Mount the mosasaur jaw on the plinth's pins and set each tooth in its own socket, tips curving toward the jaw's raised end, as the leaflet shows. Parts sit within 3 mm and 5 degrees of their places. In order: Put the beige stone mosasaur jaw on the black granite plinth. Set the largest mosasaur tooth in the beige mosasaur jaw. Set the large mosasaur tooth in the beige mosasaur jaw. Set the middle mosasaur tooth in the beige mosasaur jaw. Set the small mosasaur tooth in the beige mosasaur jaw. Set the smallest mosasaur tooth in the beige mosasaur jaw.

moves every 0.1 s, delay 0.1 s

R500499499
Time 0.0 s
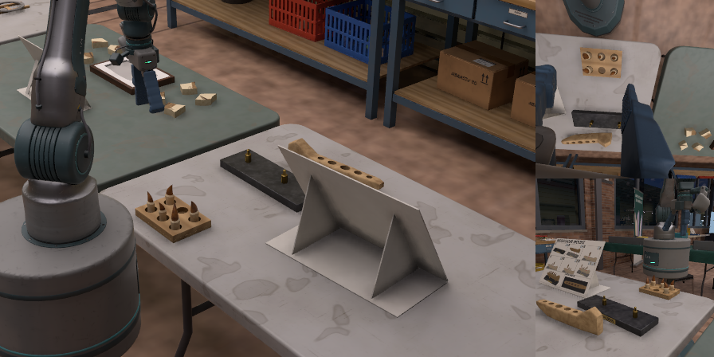C529 R427730767500600499454501589090e409609692

R499496499
R499489498e500491501
R499481498e500482501
R500477499e501478502
R500481499e501482503
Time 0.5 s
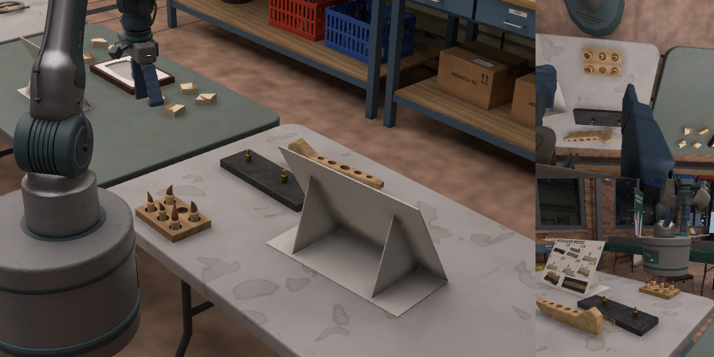C529 R426723767500600499454501589090e409603691

R500488499e501489502
hold
hold
hold
hold
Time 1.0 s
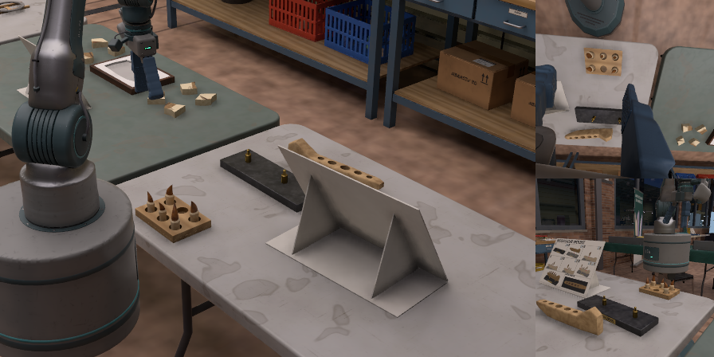C529 R427721767500600499454501589090e409600692

hold
B502499500
B509494500
B518487500
B528481500
B537476500
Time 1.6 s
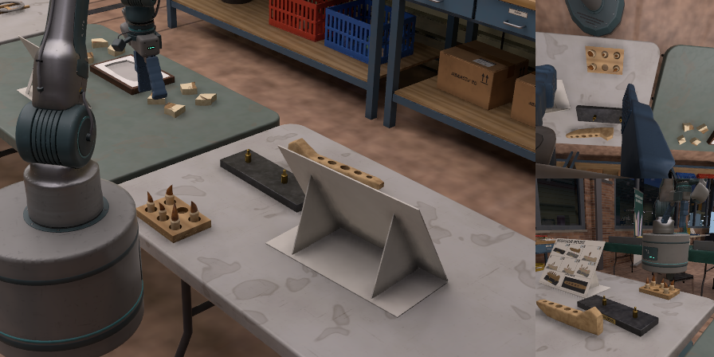C529 R432721766501600499454501589090e418600691

B544471500
B550467499
B554464499
B556462500
B555462500
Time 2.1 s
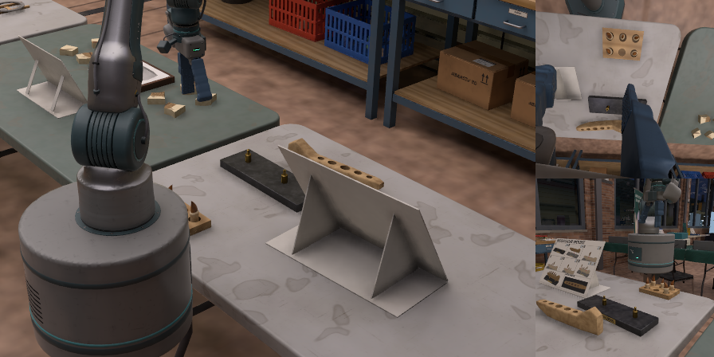C529 R463721763500600499454501589090e450600687

B554464500
B550467499
B545470499
B538474500
B530480500
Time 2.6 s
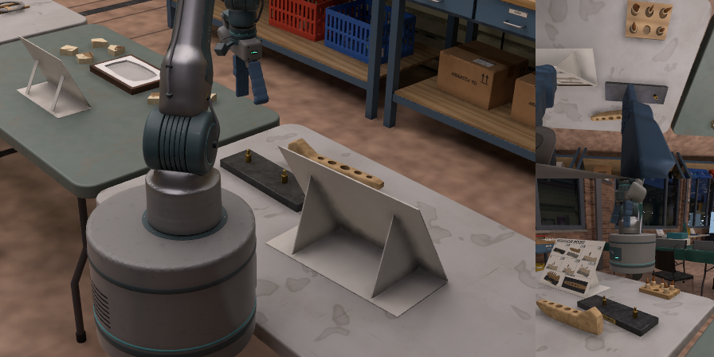C529 R495721759500600499454501589090e480600684

B521486500
B511493500
hold
hold
hold
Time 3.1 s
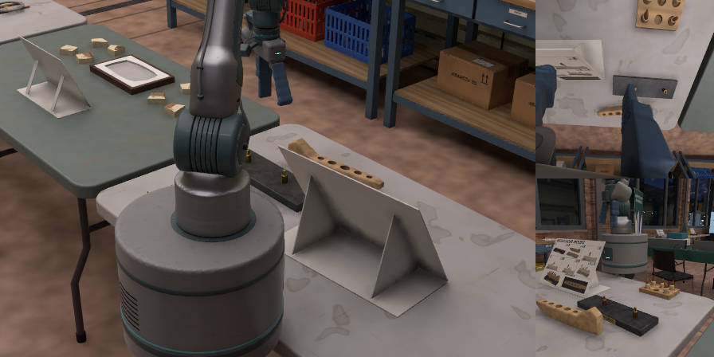C529 R504721758500600499454501589090e486600683

hold
hold
hold
hold
R506508506502498500472
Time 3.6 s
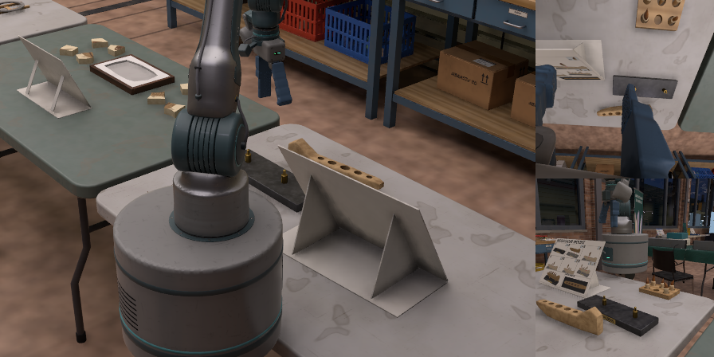C529 R504721758500600499454501589090e487600683

R514520515505494499500
R522532525512484495500
R527537532518473491500
R530540535519463487500
R532541537515456483500
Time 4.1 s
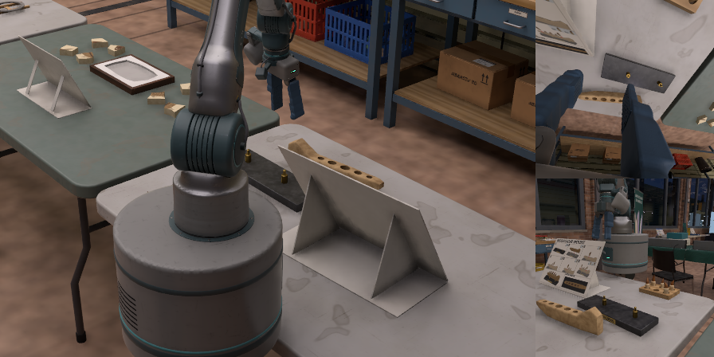C529 R514735770506598518430491571062e491605690

R531542536508451481500
R530543534501449481500
R530544532496450481500
R529544531494451483500
R526542528489454488500
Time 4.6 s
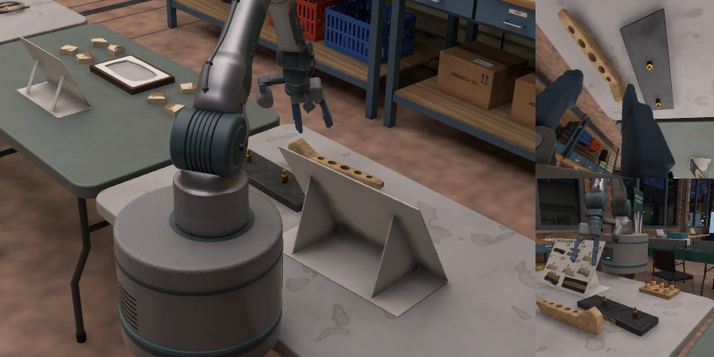C529 R530759789511594531402515488062e501624708

R523540524483459493500
R520536521481467498500
R517532517483476502500
R513528512487484503500
R509525509492490502500
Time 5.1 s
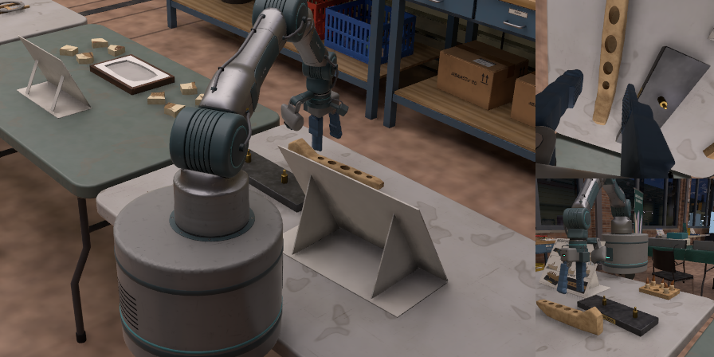C529 R542781802501600504431503427062e512663726

R505519505496495501500
R502513502
hold
R500500499
hold
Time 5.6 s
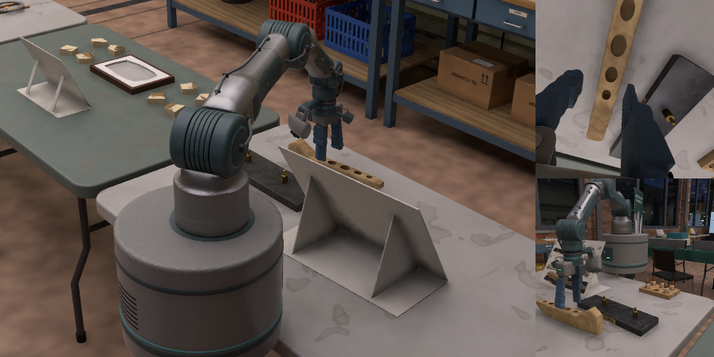C529 R544788803500600500435500424062e513674728

hold
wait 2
R499497498
hold
R499497498
hold
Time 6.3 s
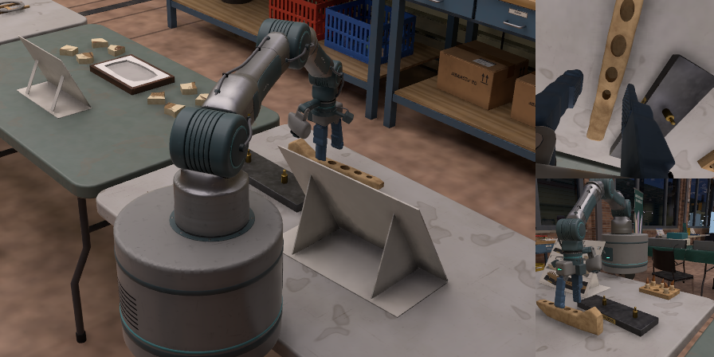C529 R544788803500600500434500424062e513673727

hold
R501506499
R502515500
R501522500
R501521500500500500492
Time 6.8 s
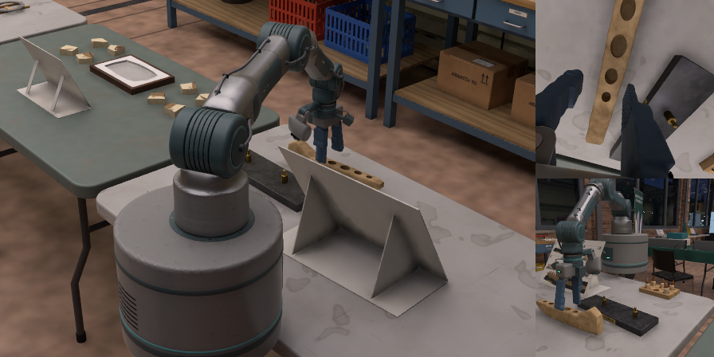C529 R545792804500600500434500425062e514679728

R501516500
R502510500
R501504500
hold
hold
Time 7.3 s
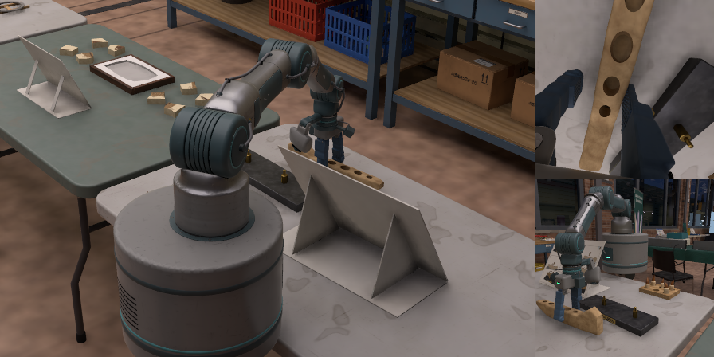C529 R545799804500600499434499425062e514686728

R499497498501500499460
R499498498501500499460
R499498498500500500460
R499498499500500500490
R499498499500500500490
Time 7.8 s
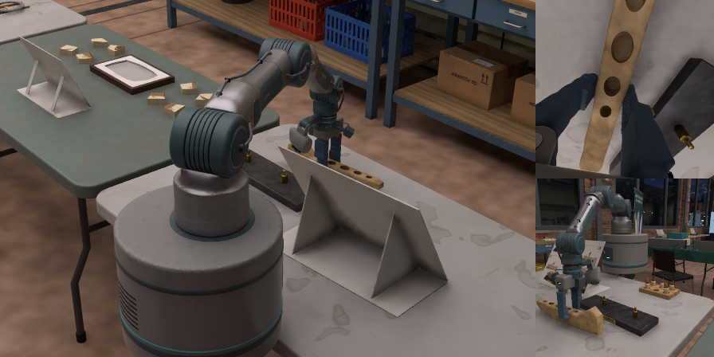C529 R545799804500600500434500424042e514685728

R499498499500500500490
hold
hold
hold
hold
R499484499
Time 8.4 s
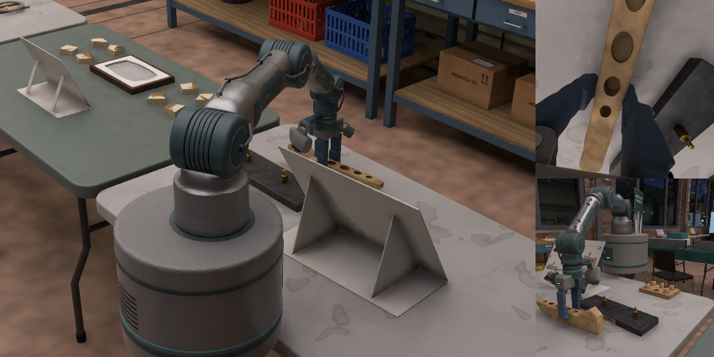C529 R545799804500600500434500425042e514685728

R495470499
R476461499502502499500
R452458497502504499500
R438464495501506499500
R437470496500507500500
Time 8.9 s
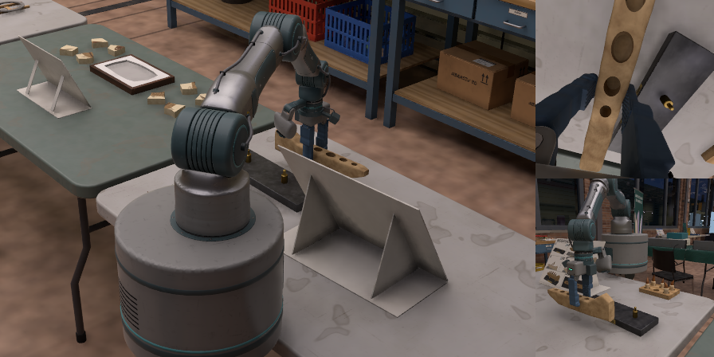C529 R528785804501600500430501429042e504664729

R441478496500507501500
R447481497500506500500
R455485497501504500500
R464489497501502500500
R478495498
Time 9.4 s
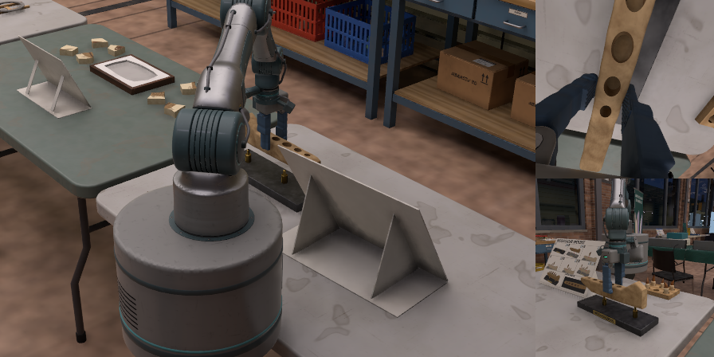C529 R503779802500600500423500436042e492654728

R489500499
R496500499
hold
hold
hold
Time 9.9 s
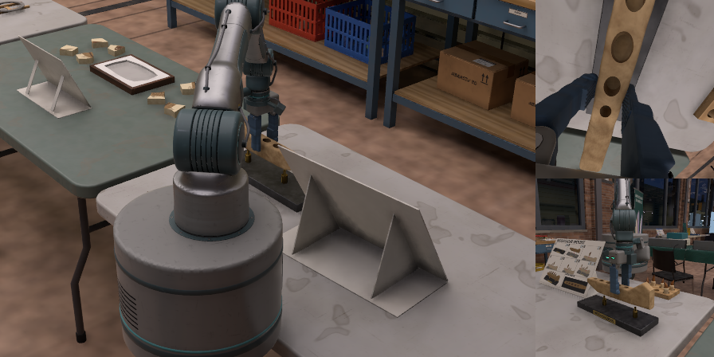C529 R499780802500600500423499436042e489654729

R501499499501501499500
R501503499
R501503498
R500501499501500499500
R500501499
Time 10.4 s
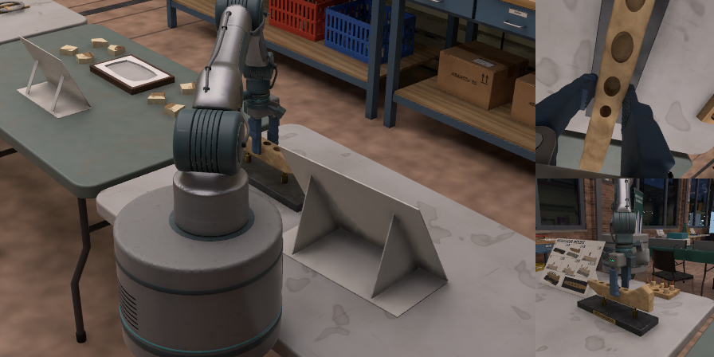C529 R499783802500600500423500437042e489656730

R499503499
R499503499
R500503498
R500499498
hold
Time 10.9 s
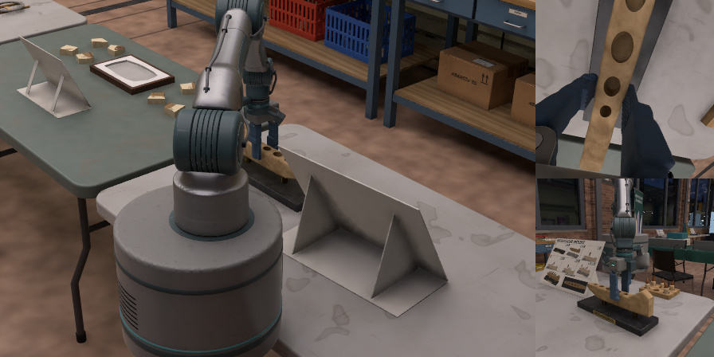C529 R499787802500600500423500436042e489658730

hold
R500498499500500500511
hold
hold
hold
hold
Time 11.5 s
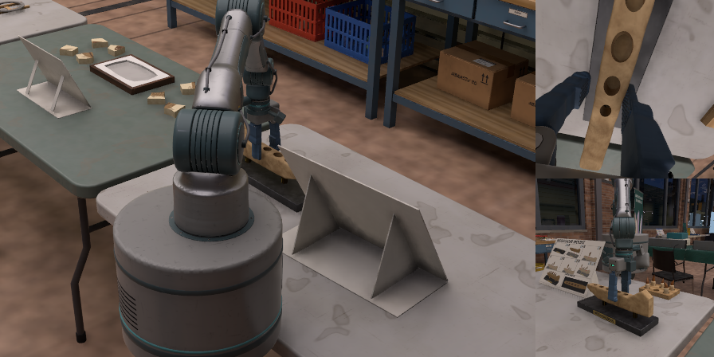C529 R499786802500600500423500436053e489659731

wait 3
R499499498
R498496497
R498485496
R496475495501500500500
R487475485509502499500
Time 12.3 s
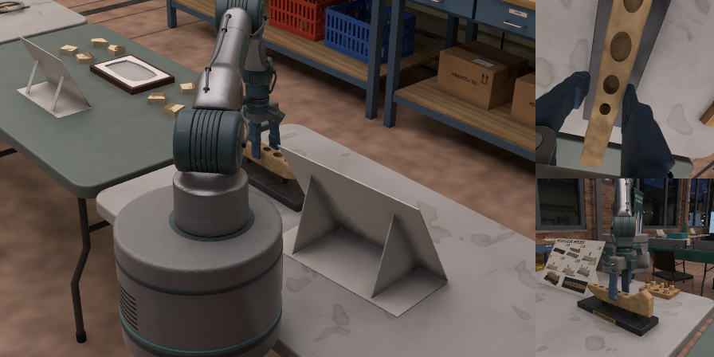C529 R499783802500600500423500436053e488654729

R477482472516504498500
R472488466523506499500
R472493468528508501500
R473496468529509503500
R469496462524512507500
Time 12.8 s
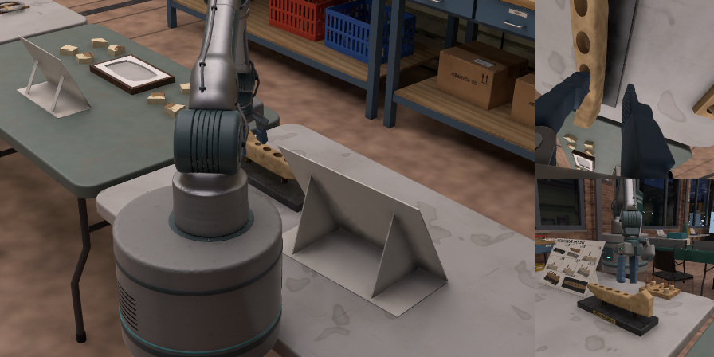C529 R488776790503595532418520447053e482633719

R462497456516514511479
R459498452507514514500
R460500451500514515500
R460502450493514514500
R460504450487513513500
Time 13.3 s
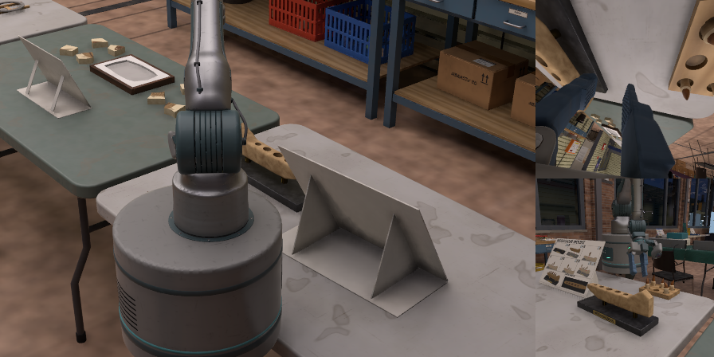C529 R466775764497585553403511477032e467626714

R463505451478512509500
R467505453471511505500
R471503459471509501500
R476503464475506498500
R479504470481504497500
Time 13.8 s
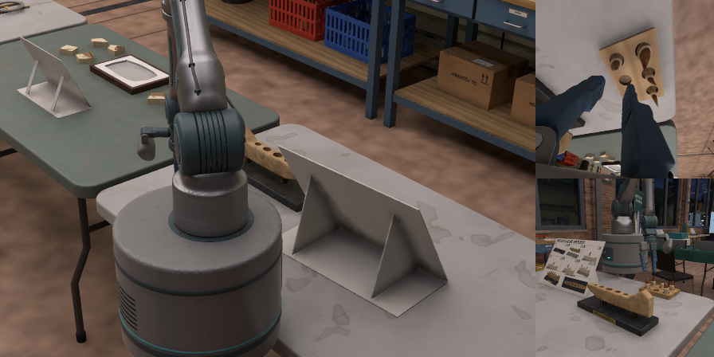C529 R449778741496599515400497497032e456622708

R481505475488502497500
R488505484494501498500
R494505491497500499500
R498503496
hold
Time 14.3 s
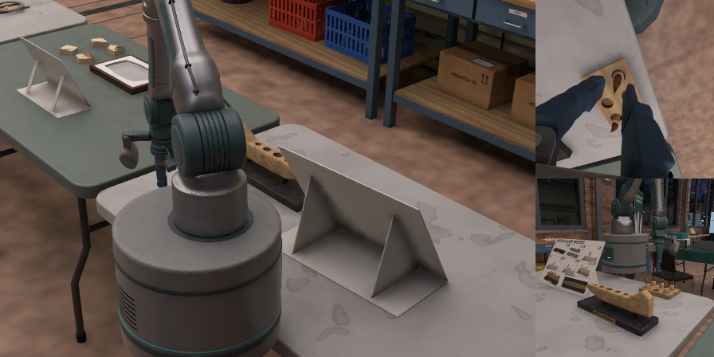C529 R442781732500600500400500501032e450624708

R500499499
hold
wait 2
R500499500
R500500500
hold
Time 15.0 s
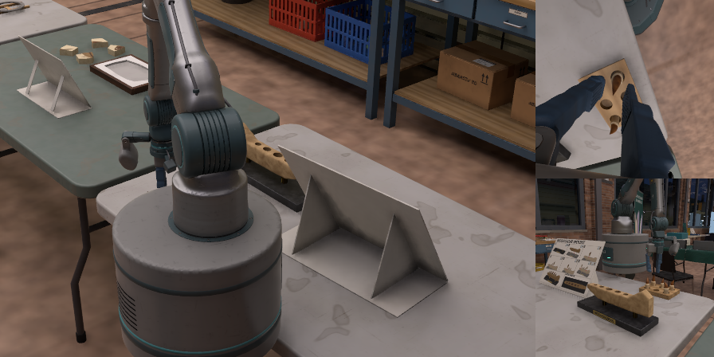C529 R442781732500600500400500501032e450625709

R500499499
hold
hold
R501507499
R501515500
R501522500
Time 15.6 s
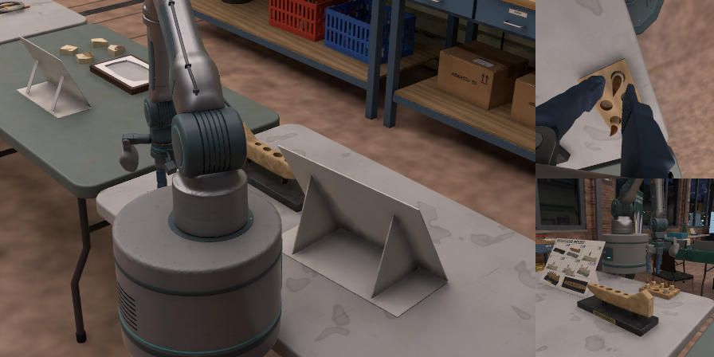C529 R443784732500600500400500501032e450626710

R500524500
R500523499
R500519499
R501512499
R502507498
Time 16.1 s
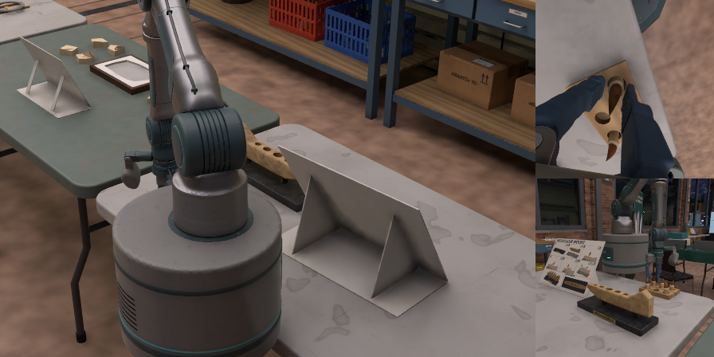C529 R443796732500600500400500501032e448637717

R502503499
hold
hold
R499499499500500500468
hold
hold
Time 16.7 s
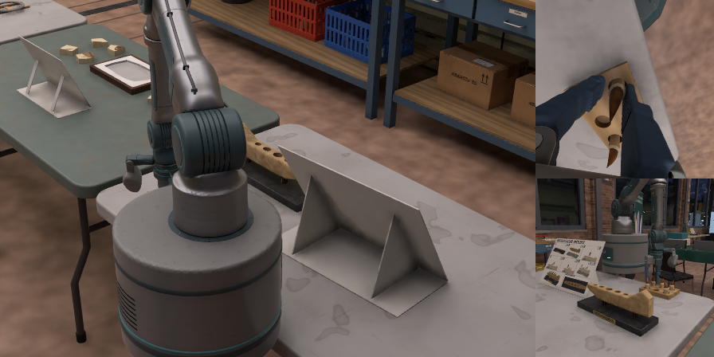C529 R443797732500600500400500501032e448638718

hold
hold
hold
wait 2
R500485499
R501470500
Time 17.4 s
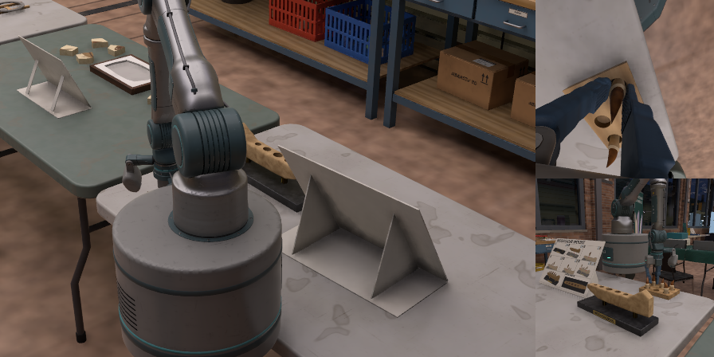C529 R443797732500600500400500501023e448637717

R506456510500498500500
R512451523500496500500
R523457534500492500500
R534467541500488500500
R542477543499485500500
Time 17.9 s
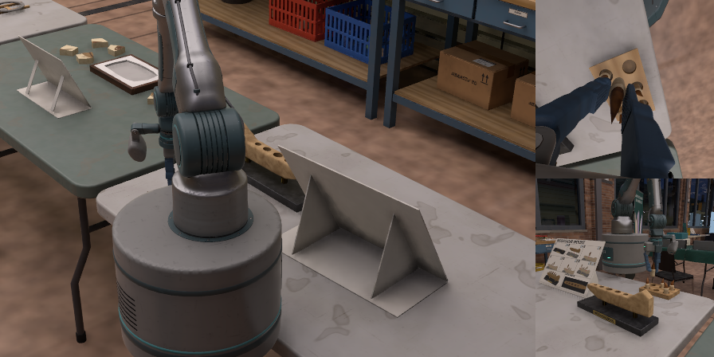C529 R451775743500600500400500492023e460622709

R546483542499484499500
R549488541500483499500
R550491540501482499500
R550493539501482499500
R550494539500483499500
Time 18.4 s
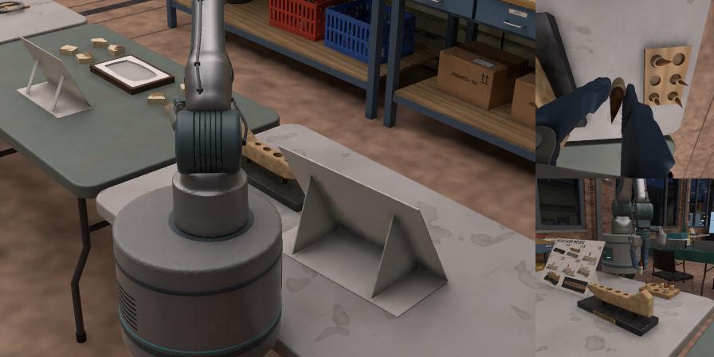C529 R476769766499600499408499461023e478625714

R550494540500484499500
R549494539501485500500
R546496536501488500500
R541498531501492500500
R531504524501496500500
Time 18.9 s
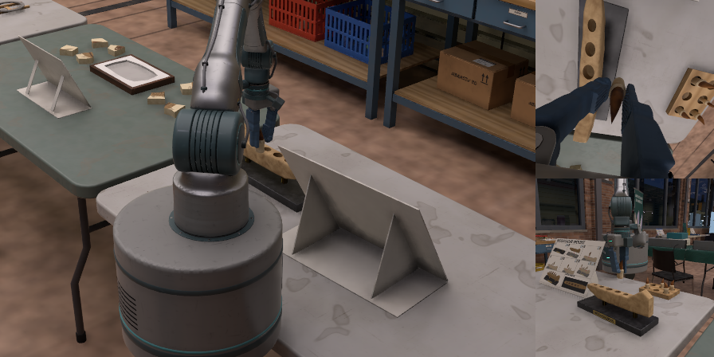C529 R500767784499600498420498440023e490634719

R521509516501498500500
R511512508
R503510502
R499505499
hold
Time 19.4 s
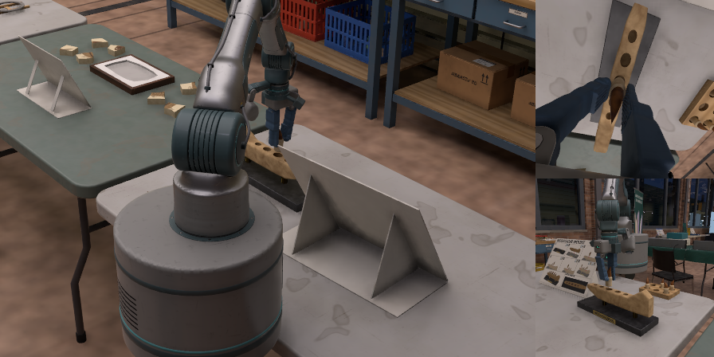C529 R511772792498600498423498436023e495644723

hold
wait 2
R499502498
R499505498
R500506499
R500505499
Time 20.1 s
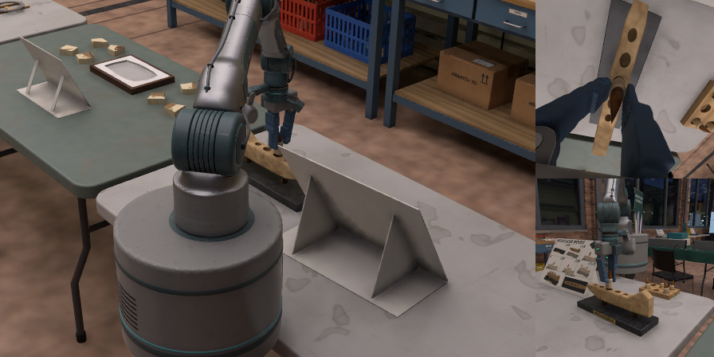C529 R511774792498600498423498436023e496645724

R500507499
R499508498501499500500
R500510499
R500509499
R500505499
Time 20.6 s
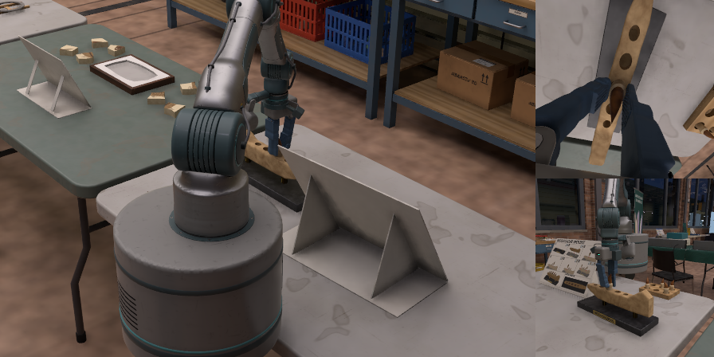C529 R511779792498600499423498436023e496649725

hold
hold
R499500499500500500510
hold
hold
hold
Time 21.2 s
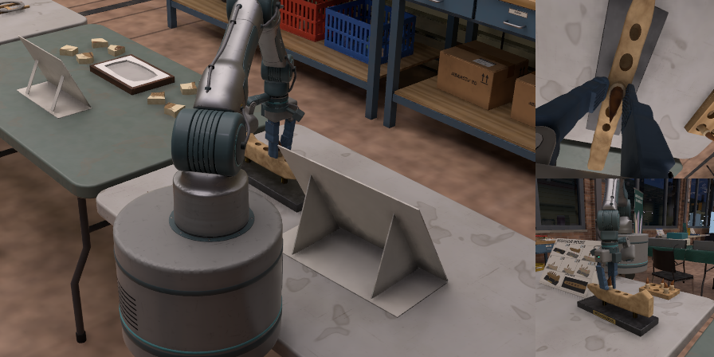C529 R511780792498600498423498436033e496649726

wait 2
R499499498
R498496497
R497485497
R496473496502501500500
R488469486507503498500
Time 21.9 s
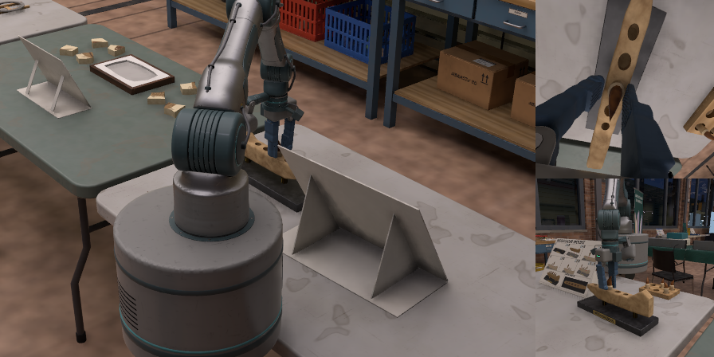C529 R510776792498600499423498436033e495644723

R478474476514507496500
R469485471522513498500
R465496470529519501500
R466502469525523504500
R464505468515524509500
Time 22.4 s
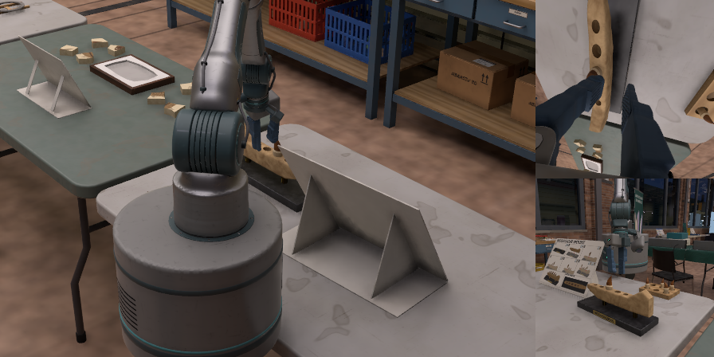C529 R496768779504594534411519458033e485623711

R461507468508525514496
R455509465503527517500
R454510461498529518500
R460510464491526515500
R467509469485520511500
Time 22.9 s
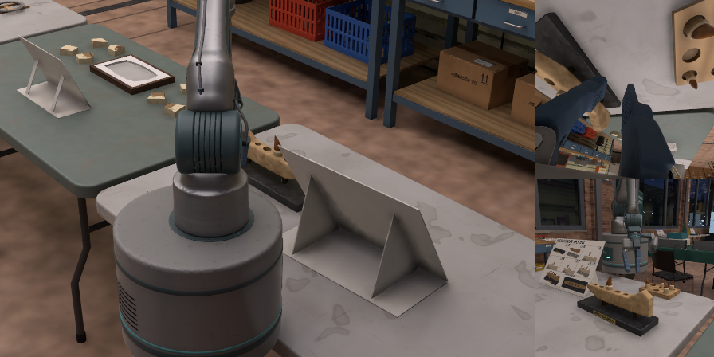C529 R474773761501592540400497508029e473622711

R472509473482517508500
R473509473479515505500
R473509473479512502500
R475508477483508499500
R481509481489505499500
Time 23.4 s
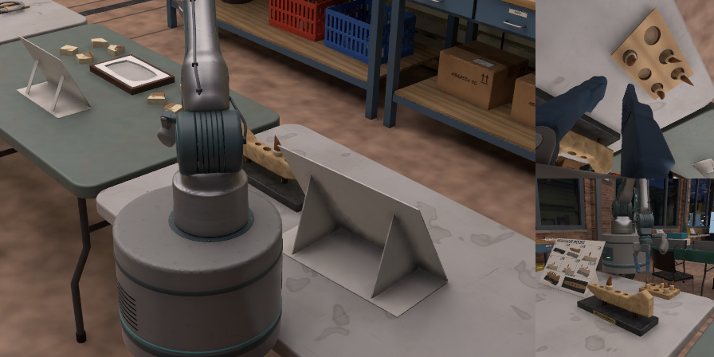C529 R461778748498599511407494537029e465623711

R488508488494502499500
R494507494
R498503497499500500500
hold
R500499499
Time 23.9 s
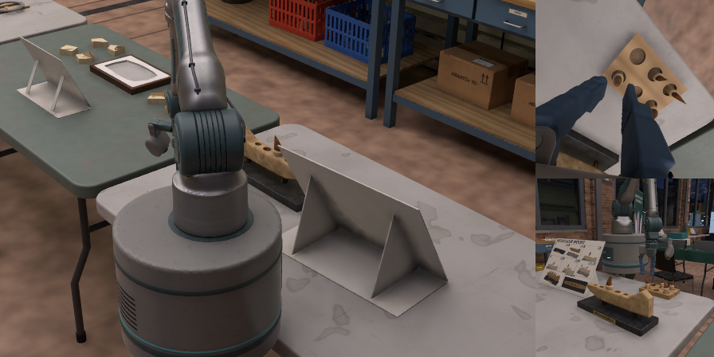C529 R455782743501600500409501542029e460627713

hold
R499501499
R500507499
R500515499501501500500
R500521499
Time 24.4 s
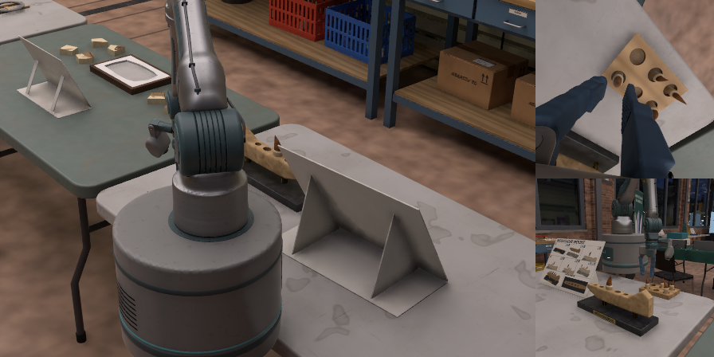C529 R455785743500600500409501542029e460630716

R500523499500501501500
R500521499
R501516499
R501510498
R502506498
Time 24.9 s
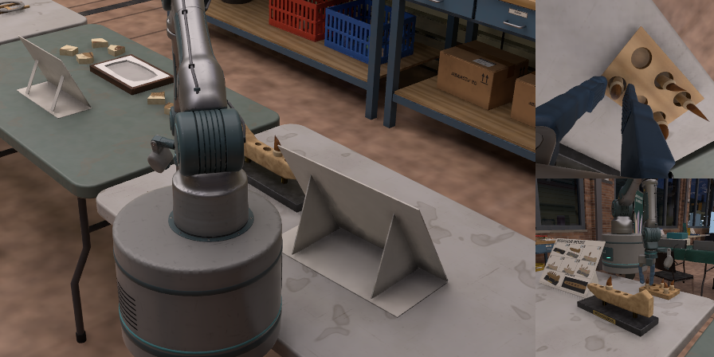C529 R455796743500600500410500543029e459639721

hold
hold
hold
R499499498500500499471
hold
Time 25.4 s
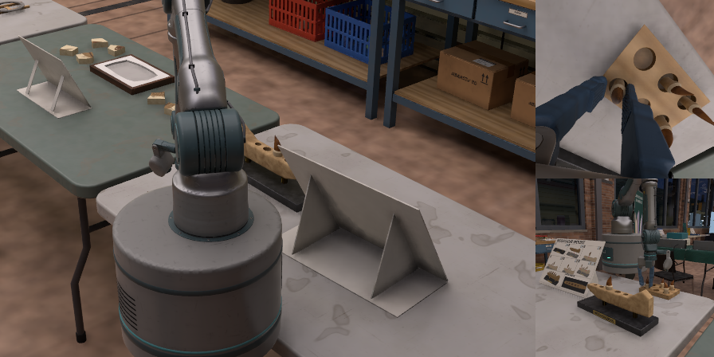C529 R456797743499600500410500543029e459639722

R500499499
hold
R500498499
hold
hold
R500486499
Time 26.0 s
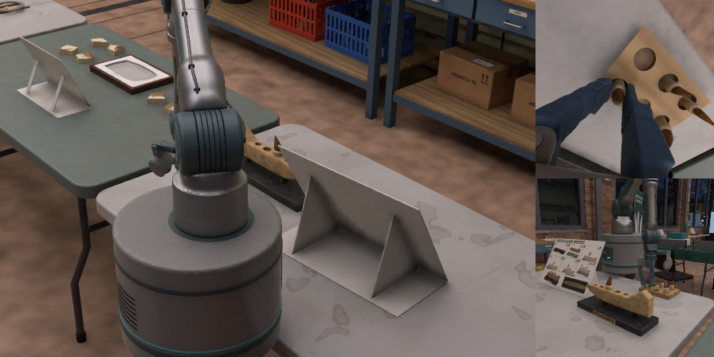C529 R456797743500600500410500543021e459639722

R501473502501501500500
R511468515501506501500
R522470531500514501500
R531474542499528500500
R534478545500540500500
